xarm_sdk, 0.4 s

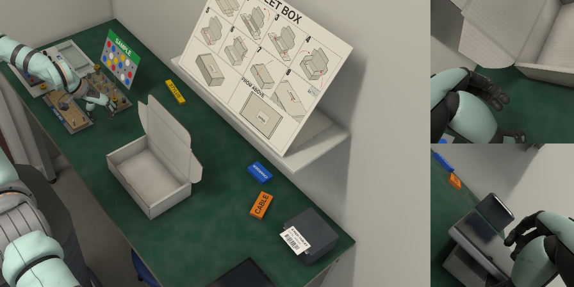R 364 -467 45, 51 -1 -86, 86 0 51, 24, tips 13 14 91, 13 64 91, 5 37 61. L 425 206 130, -1 0 -100, -89 45 0, 37, tips 12 -15 104, 18 -64 105, 4 -64 105. Base. Camera 11 -763 1216, 45 47 -76, 77 -63 6
right.set_servo_cartesian([363.6, -467.1, 44.9, 149.7, 0.2, 89.6])
right.set_gripper_position(254)
right.move_thumb(12.9, 13.8, 90.9)
right.move_index(13.4, 64.2, 90.8)
right.move_middle(5.2, 36.7, 61.3)
left.set_servo_cartesian([425.1, 205.6, 129.8, 179.8, -0.2, -116.9])
left.set_gripper_position(386)
left.move_thumb(12.4, -15.0, 104.2)
left.move_index(17.9, -64.2, 105.4)
left.move_middle(3.7, -64.3, 105.4)
base.move(0.0, 0.0, 0.0)

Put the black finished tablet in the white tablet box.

right.set_servo_cartesian([381.8, -467.6, 100.9, 149.7, 0.1, 89.7])
right.set_gripper_position(38)
right.move_thumb(13.7, 27.8, 88.0)
right.move_index(14.9, 52.6, 87.4)
right.move_middle(5.2, 36.8, 57.2)
left.set_servo_cartesian([425.3, 205.7, 129.9, 179.8, -0.2, -116.9])
left.set_gripper_position(388)
left.move_thumb(12.7, -15.0, 104.3)
left.move_index(17.8, -63.7, 105.3)
base.move(0.0, 0.1, 0.0)
